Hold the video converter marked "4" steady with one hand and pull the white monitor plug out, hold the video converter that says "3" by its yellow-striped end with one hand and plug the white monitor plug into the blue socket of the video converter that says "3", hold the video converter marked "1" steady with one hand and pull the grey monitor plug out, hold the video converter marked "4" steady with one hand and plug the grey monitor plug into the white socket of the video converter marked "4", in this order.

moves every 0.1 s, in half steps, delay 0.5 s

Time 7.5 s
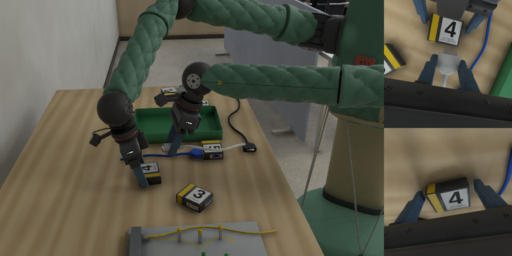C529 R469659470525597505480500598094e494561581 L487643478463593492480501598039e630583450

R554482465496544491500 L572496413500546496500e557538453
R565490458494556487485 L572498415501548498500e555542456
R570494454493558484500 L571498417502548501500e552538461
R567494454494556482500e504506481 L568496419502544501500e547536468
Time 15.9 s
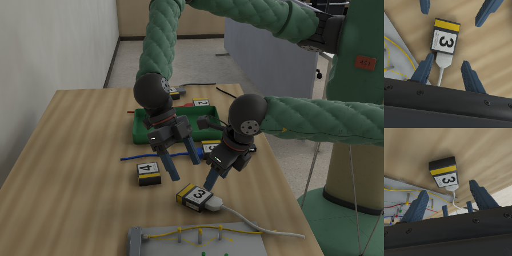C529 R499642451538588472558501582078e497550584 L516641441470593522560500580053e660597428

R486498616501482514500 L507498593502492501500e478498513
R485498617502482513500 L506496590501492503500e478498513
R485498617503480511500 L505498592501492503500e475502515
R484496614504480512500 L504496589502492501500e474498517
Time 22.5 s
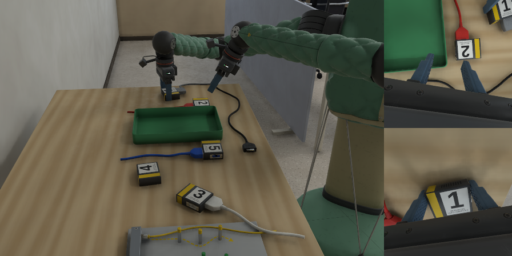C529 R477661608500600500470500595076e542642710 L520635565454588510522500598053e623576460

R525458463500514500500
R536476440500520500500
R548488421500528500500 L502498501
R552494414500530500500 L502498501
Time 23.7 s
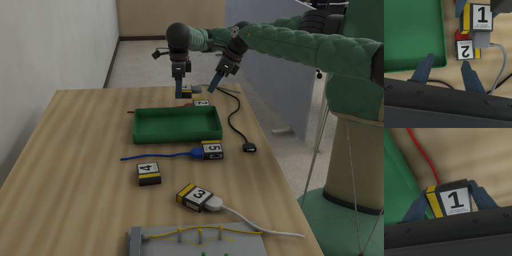C529 R493647581499600500503500600076e522628698 L520635565454588510522500598053e622576460

R505496496
hold
hold
hold
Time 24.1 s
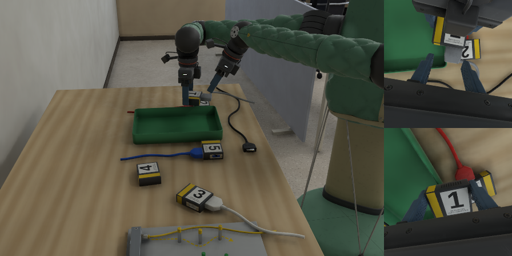C529 R500648568500600500519500598076e514618691 L520635566454588510522500598053e622576461

hold
L503496502
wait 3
L502502504
L500508504
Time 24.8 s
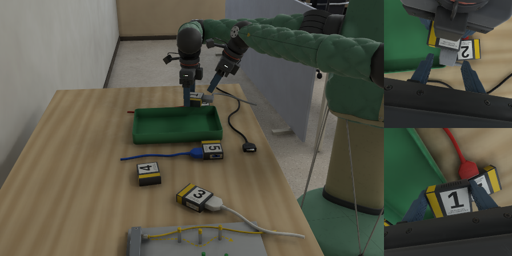C529 R501648567500600500521500598076e513616689 L520635566454588510522500598053e622576460

L495522504
L491532504
L488536504
L488532504
L493522503502500501500
L497510501
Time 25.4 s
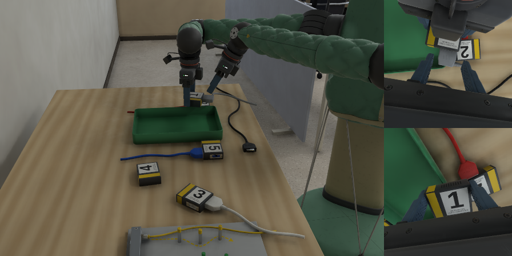C529 R501648567500600500521500598076e513616689 L519636566454588510522500598053e622577461

L500504500
hold
hold
L502496501499500502473
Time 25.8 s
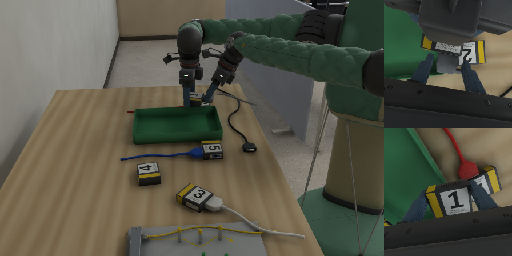C529 R501648567500600500521500598076e513616689 L516644567454588510522500598053e619582463

hold
hold
hold
hold
hold
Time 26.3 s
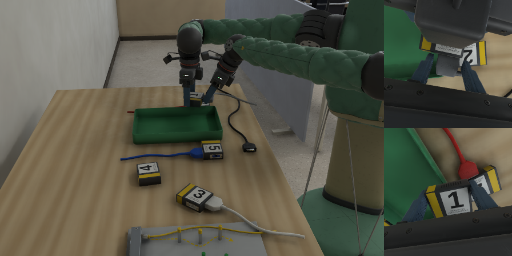C529 R501648567500600500521500598076e513616689 L516646567454588511522500598053e619583463

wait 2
L504496500
L507496500501500498500
R500496500 L509496501
R497496501 L510496499499500497500
L514496499
L517496499
R497494501 L520496498
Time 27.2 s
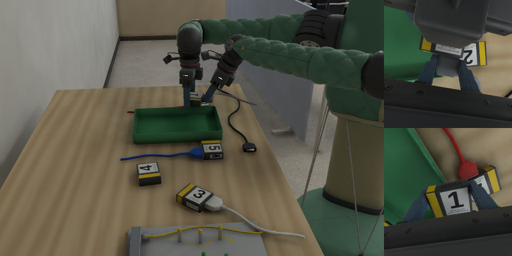C529 R501648567500600500521500598076e513616689 L516646567453588510522500598039e619583463

R500494500 L523498497500500500500
R504496500500500500500 L518498497
R504496500 L514498497
hold
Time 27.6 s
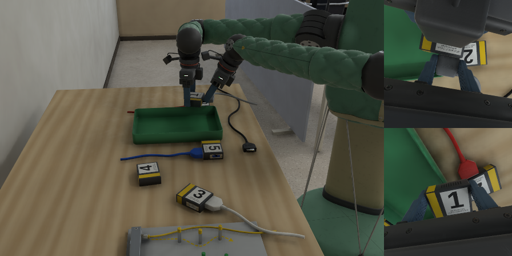C529 R501648567501600500521500598076e513616689 L516646567453588510521500598039e619583462

hold
L503496502
hold
L504492500
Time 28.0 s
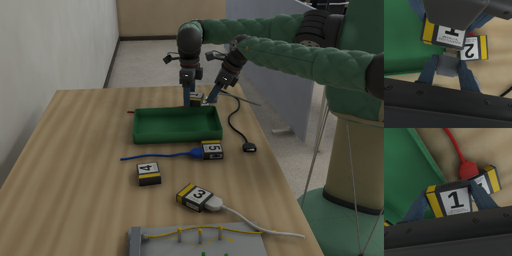C529 R501648567500600500521500598076e513616689 L520646566453588510521500598039e621583461

L510476499
R502496501 L518460497e507478497
R500496507500498500500 L523450497e507476497
R495494516500494500500 L521450496e508480495
R483494536500488500500 L514468497e504490498
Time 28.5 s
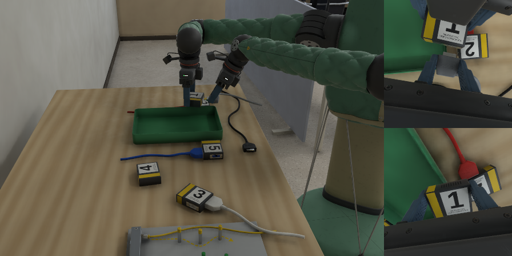C529 R501648567500600500521500598076e513616689 L520646566453588510521500598039e621583460

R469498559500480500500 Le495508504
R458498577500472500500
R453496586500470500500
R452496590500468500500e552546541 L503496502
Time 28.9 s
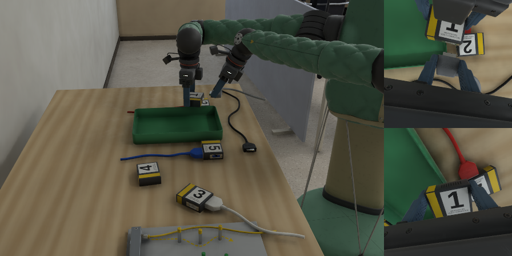C529 R501648567500600500521500598076e513617690 L523639566453588510521500598039e623579459

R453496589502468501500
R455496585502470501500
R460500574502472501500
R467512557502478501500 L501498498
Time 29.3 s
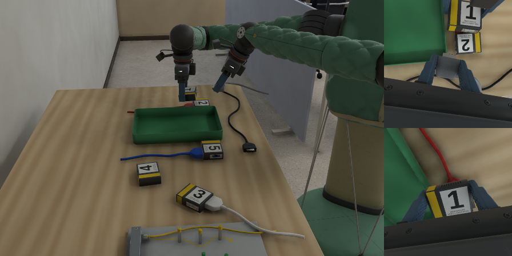C529 R494648579500600500506500600076e521627697 L525635565453588510521500598039e624577458

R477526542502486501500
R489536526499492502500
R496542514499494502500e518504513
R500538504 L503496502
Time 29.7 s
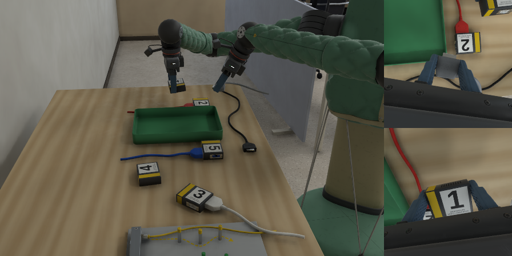C529 R485648596501600500485500599076e532637704 L525635565453588510521500598039e625577458

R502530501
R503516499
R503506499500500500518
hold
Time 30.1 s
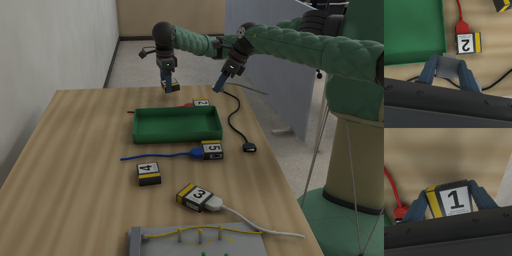C529 R478654608500600500471500596076e539642708 L525635565453588510522500598039e625577458

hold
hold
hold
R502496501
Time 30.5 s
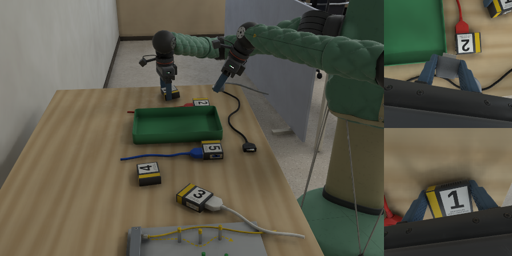C529 R477661608500600500469500595076e542642710 L525635565453588510521500598039e624577458

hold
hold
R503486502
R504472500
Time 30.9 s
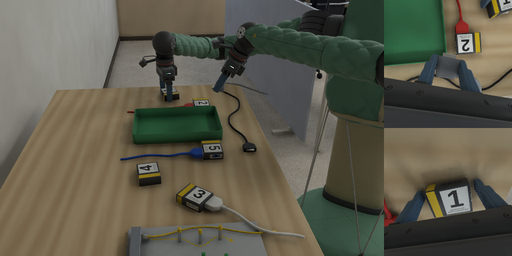C529 R477661608500600500469500595094e542642710 L525635565453588510521500598039e624577458

R503448499
R503426499
R501420494 L502496497
R501430482e463454484 L500498488500498500500
R499452455501502498500e451440480 L492500471500496500500
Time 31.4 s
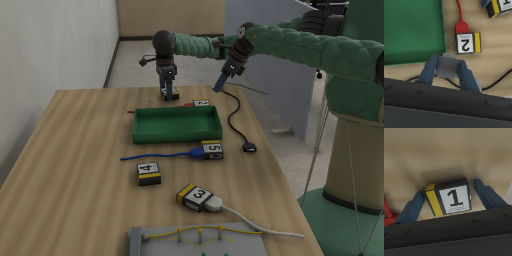C529 R477660608500600500469500595094e541642710 L525635565453588510521500598039e624577458

R497472428502502497500e437438464 L485500456500494500500
R494486405501502494500e426434448 L478504440501492498500
R493494393501502494500e422424439 L474504431500490500500
R494496386501502494500e423414434 L475506429500490500500
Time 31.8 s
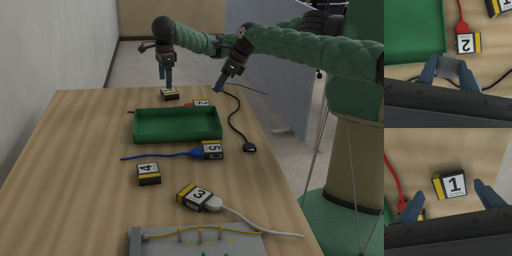C529 R477647608500600500469500595094e537640707 L525635565453588510521500598039e625577458

R494496386500502496500 L477506430500490500500
R495496389499504495500 L476506432498490499500e509512489
R494496386499504495500 L474508431498490499500e508510491
R494496386500502496500 L474508431500490500500e504516493
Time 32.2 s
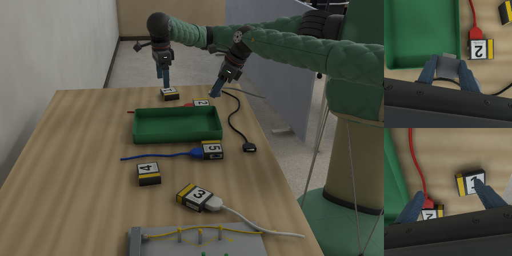C529 R476641593503600501470500596094e525627700 L521636556454588508517500599039e627578454

R493496388500502496500 L474506431500488500500e504518493
R494496386499502495500 L475506429500490500500e503514495
R495496389499502495500e462398386 L474506431499490502500
R494494386500502496500 L474506431499490502500
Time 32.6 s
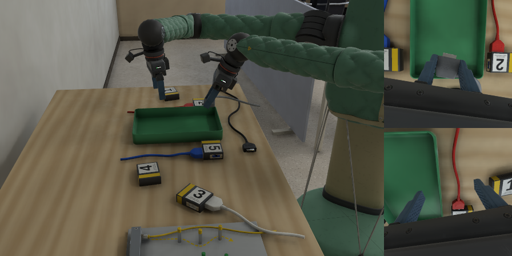C529 R474641565508600502473500596094e509608685 L514639538454588504509500600039e631580450

R492492390500502496500 L476506432500490500500
R494496391501502494500 L475506429500490500500
R493496388500504496500 L474506431499490502500
R495496389500502496500 L475506433499490502500e493518503
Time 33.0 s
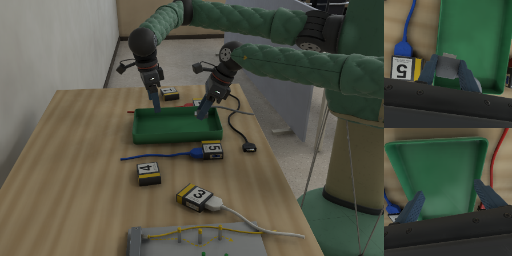C529 R472641540513599503474500597094e498587665 L508641523454589501501500600039e634581447

R494496394499502495500e499458363 L476506436499490502500e492514505
R494500394499502495500e512444353 L477506434499490502500e491516504
R494506394500502496500e515464352 L478506433500490500500
R494512398499502497500 L478504435500490500500
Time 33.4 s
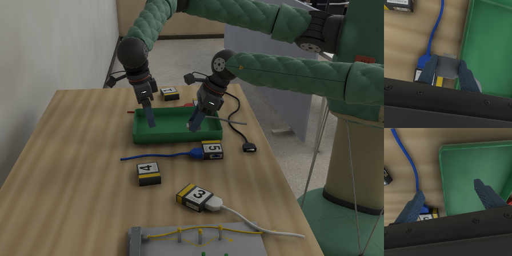C529 R470641516517598505476500597094e492568638 L501643507454589497494500600039e636584445

R493526407500502496500 L479506443499492502500
R496528430 L484504457499494502500
R499526448500502500500 L488502469499496502500
R499516471500502500500 L496498484
